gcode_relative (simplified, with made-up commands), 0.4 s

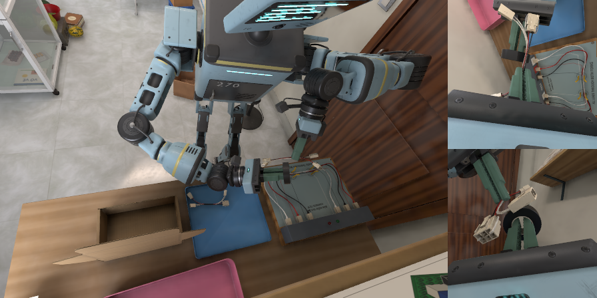R 530 71 308, 15 88 46, 89 -32 31, 6. L 490 96 356, 53 -6 -85, -76 41 -50, 3. Base. Camera 772 -244 860, -50 21 -84, 8 98 19

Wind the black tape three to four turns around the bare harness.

T1 G91 G1 X-6.2 Y3.3 Z5.8 A-1.0 B-8.9 C-4.6 S30.0
T2 G91 G1 X0.0 Y0.0 Z0.0 A0.0 B0.0 C0.0 S0.0
